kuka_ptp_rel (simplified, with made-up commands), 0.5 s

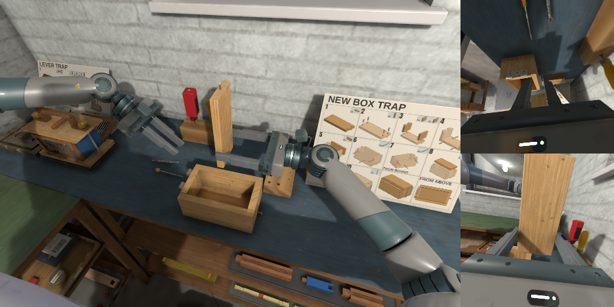R joints 45 38 -51 102 134 -43 -71, 580 4 200, 0 100 0, 100 0 -1, 94. L joints 96 57 -105 105 -50 49 -61, 578 171 150, -1 -72 -69, 100 -1 0, 30. Torso joints 712. Base. Camera 131 -166 636, 67 24 -70, 30 -95 -4

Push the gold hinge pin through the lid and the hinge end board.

R: PTP_REL {A1 0.06, A2 0.03, A3 -0.03, A4 0.09, A5 -0.02, A6 0.06, A7 0.09}
R: GRIP(84.4)
L: PTP_REL {A1 7.37, A2 -8.79, A3 -14.21, A4 1.96, A5 -25.45, A6 11.22, A7 20.24}
